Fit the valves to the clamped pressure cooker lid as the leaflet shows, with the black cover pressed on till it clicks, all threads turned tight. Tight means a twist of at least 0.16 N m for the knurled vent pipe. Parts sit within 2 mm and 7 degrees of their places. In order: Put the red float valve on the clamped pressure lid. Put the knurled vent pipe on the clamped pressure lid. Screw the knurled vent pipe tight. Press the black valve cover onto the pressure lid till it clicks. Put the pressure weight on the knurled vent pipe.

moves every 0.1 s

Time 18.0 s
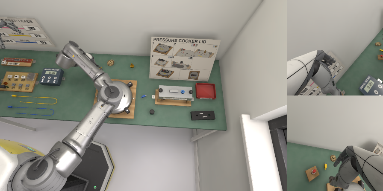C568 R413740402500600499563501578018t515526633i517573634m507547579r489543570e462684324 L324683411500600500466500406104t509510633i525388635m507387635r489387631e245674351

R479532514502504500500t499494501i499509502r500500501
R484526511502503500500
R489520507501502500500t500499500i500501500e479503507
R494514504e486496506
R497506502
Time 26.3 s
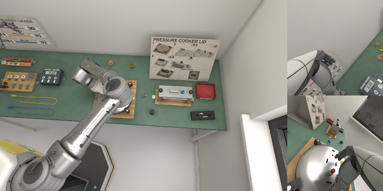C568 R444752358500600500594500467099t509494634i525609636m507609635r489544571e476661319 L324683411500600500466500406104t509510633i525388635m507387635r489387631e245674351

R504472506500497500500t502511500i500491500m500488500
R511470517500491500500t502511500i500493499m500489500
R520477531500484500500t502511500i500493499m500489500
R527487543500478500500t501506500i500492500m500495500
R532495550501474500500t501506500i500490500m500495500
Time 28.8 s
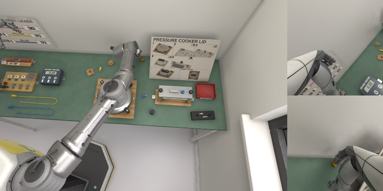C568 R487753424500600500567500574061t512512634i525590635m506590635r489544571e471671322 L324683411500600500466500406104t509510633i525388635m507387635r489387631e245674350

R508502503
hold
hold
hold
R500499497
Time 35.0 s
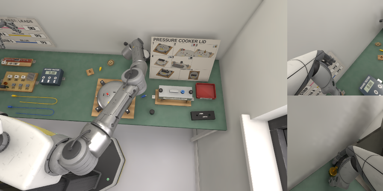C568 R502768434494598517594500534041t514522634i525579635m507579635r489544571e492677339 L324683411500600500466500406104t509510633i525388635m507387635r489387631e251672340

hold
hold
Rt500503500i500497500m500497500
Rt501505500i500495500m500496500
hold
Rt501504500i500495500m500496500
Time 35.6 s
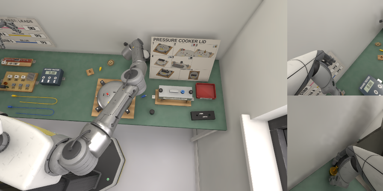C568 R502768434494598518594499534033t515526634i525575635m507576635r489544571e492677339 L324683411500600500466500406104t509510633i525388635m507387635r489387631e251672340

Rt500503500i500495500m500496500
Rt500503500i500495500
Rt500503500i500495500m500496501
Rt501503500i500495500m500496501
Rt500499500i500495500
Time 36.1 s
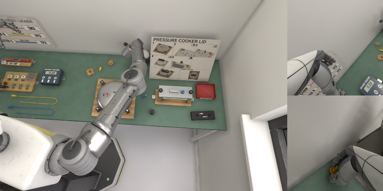C568 R502768434494598518594499534024t515529634i526568636m507571635r489544571e492677339 L324683411500600500466500406104t509510633i525388635m507387635r489387631e251672340

Ri500500499m500495500
Ri500501500m500495500
Rm500495500
Rt500504500i500499500m500499500
Rt501511498i499495498m500497498r500500498
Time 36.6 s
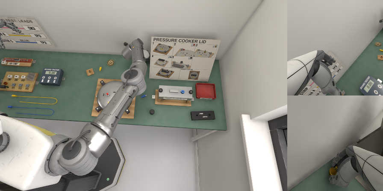C568 R502768434494598518594499534023t515527634i526568636m507567636r489544571e492677339 L324683411500600500466500406104t509510633i525388635m507387635r489387631e251672340

Rt502518496i499492498m500495497r500500497
Rt501518495i499492498m500493497r500500497
Rt501517495i499491498m499491497r500500497
Rt501517495r500500497
Rt501516496r500500497
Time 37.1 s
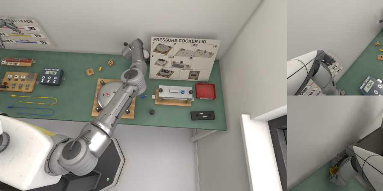C568 R502768434494598518594500534020t515530634i526566635m506566635r489544566e492677339 L324683411500600500466500406104t509510633i525388635m507387635r489387631e251672340

Rt501516496r500500497
Rt501517495r500501497
R499496498t501517495m500492497r500501497
R497491497t501517495r500501497
R493483494t501517495r500501498
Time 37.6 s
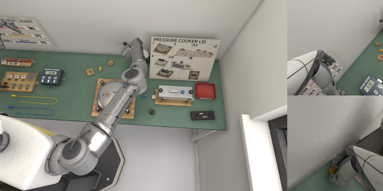C568 R501766433494598518594500534020t515530634i526566635m506566635r489545562e493676339 L324683411500600500466500406104t509510633i525388635m507387635r489387631e251672340

R488477489t501517495r500501498
R483472482500499501500t501517495r500502499
R478469474500497501500t501517495
R474468467500492500500t501516495
R472470460499486500500t501516495
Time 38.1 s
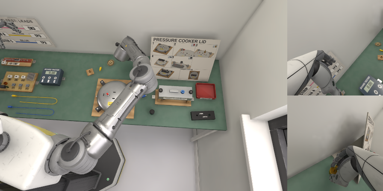C568 R490752421493598519591499541020t515530634i526566635m506566635r489547560e504661334 L324683411500600500466500406104t509510633i525388635m507387635r489387631e251672340

R472476455499481500500t501516496
R474482451499477501500t501516496
R476488448498474501500t500516496
R479492446498473501500t501517495
R480495446499473501500t500517495
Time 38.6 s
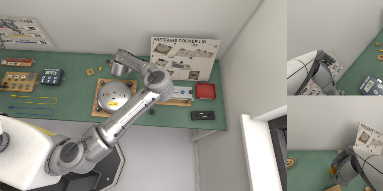C568 R477745395486598513566499576020t515530634i526566635m506566635r489547560e518648320 L324683411500600500466500406104t509510633i525388635m507387635r489387631e251672340

R481498445499472500500t500517495
R481500445499473500500t500517496
R482501445499475501500t500517496
R483502448499478501500t500517496
R485504454500481501500t500517495e511498480
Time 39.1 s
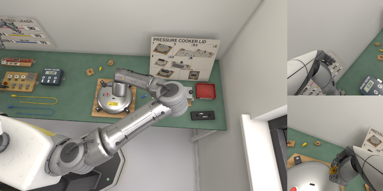C568 R467745368482598506527499596020t515530634i526566635m506566635r489547560e529644305 L324683411500600500466500406104t509510633i525388635m507387635r489387631e251672340

R488508462500487501500t500517495e507500488
R490511470499492501500t500517495e505508492
R493512479499495500500t500517495i498491497e503512496
R496512487t500516495e502511499
R499509493t500516495e500509501
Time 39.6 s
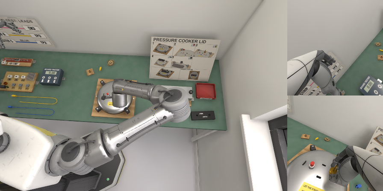C568 R463751357482598503516500599020t515530634i526566635m506566635r489547560e532648301 L324682411500600500466500406104t509510633i525388635m507387635r489387631e251672340

Rt500517495e500504501
Rt500517495
Rt500517495
Rt500517495
R501501499501500502500t500517495
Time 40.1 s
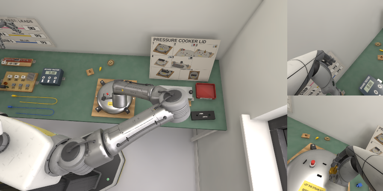C568 R463752356481598503516500599020t515530634i526566635m506566635r489547560e532649301 L324683411500600500466500406104t509510633i525388635m507387635r489387631e251672340

R502503500503500503500t500517495
R504504500505500504500t500517495
R503504499504500504500t500517495
R502504498t500517495
R501505499t499517495
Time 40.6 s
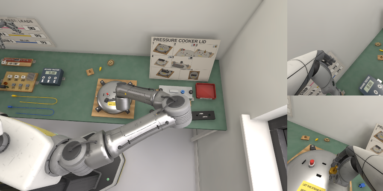C568 R464754357476597508516496599020t515530634i526566635m506566635r489547560e534653296 L324683411500600500466500406104t509510633i525388635m507387635r489387631e251672340

R500505499t499517495
R500503499t499517495
Rt499517495
R501499499t499517495
Rt499517495
Rt499517495m500493497
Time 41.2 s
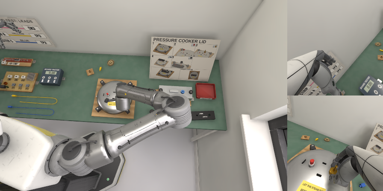C568 R464755357476597508516496599020t515530634i526566635m506566635r489547560e534654296 L324683411500600500466500406104t509510633i525388635m507387635r489387631e251672340

Rt499517495
Rt499517495
Rt499517495
R500500499500506500500t499518495
R500500498500518500500t499518495
R500500497500532500500t499519495
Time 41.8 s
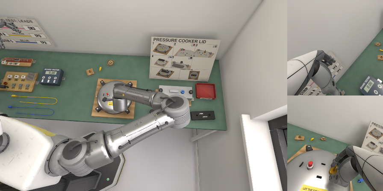C568 R464755357478597512533496594020t515530634i526566635m507566635r489547560e534657297 L324683411500600500466500406104t509510633i525388635m507387635r489387631e251672340

R499500497500545500500t499519495e483540527
R499500497500554499500t499519495i498491497
R498501497500557499500t499518495e465545545
R497501497500558499500t499519494e456528553
R497501497499557499500t499519494e451507556
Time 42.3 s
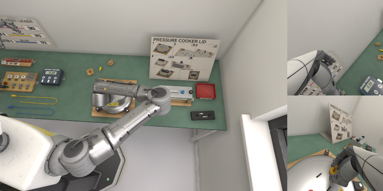C568 R464755356496597525596497526020t515530634i526566635m507566635r489547560e520676315 L324683411500600500466500406104t509510633i525388635m507387635r489387631e251672340

R497500497499557499500t499519495e454495550
R497500498499557499500t499518495e459489541
R498500498499557499500t499518495e464484533
R498500499499557499500t499518495e470482526
R498500500499557500500t499518495e478479519
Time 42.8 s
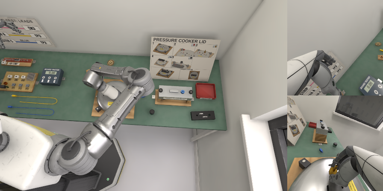C568 R464755356520597515572496431020t515530634i526566635m507566635r489547560e501670335 L324683411500600500466500406104t509510633i525388635m507387635r489387631e251672340

R498500500499557501500t499518495e492491507
R499500501500558501500t499518495
R499500501500557501500t498518495
R500500501500557501500t498518495
R500500501500557501500t498518495
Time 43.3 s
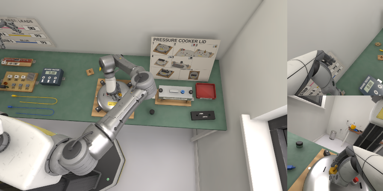C568 R463755356524597490477496403020t515530634i526566635m507565635r489547560e504673332 L324683411500600500466500406104t509510633i525388635m507387635r489387631e251672340

R501500501501557501500t498519495
R501500500501557501500t498519495
R502500500501556501500t498519495m500494498
R502500500500554501500t498519494
R502500500501548501500t498519494
